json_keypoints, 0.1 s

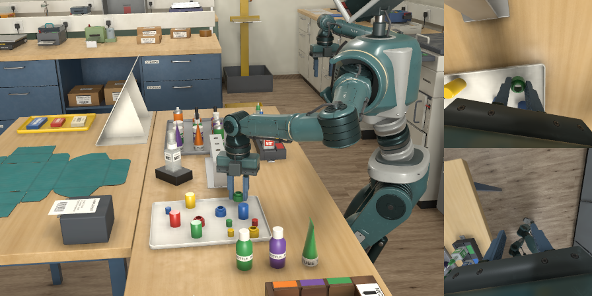R 308 -418 191, 0 0 -100, -82 -58 0, 52. L 292 456 33, 1 0 -100, -98 -21 -1, 28. Base. Camera -236 1572 650, 43 -83 -36, -89 -45 -2
{"right": {"points": [308.3, -417.9, 310.7, 337.8, -397.1, 190.8, 278.8, -438.6, 190.7]}, "left": {"points": [291.3, 456.5, 153.4, 268.4, 451.0, 33.3, 315.6, 460.9, 33.5]}, "base": [0.0, 0.0, 0.000]}

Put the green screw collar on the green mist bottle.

{"right": {"points": [308.1, -418.1, 310.7, 337.6, -397.2, 190.7, 278.7, -438.7, 190.7]}, "left": {"points": [297.7, 434.5, 191.6, 288.5, 431.9, 71.6, 308.0, 436.0, 71.6]}, "base": [-0.1, 0.1, 0.000]}
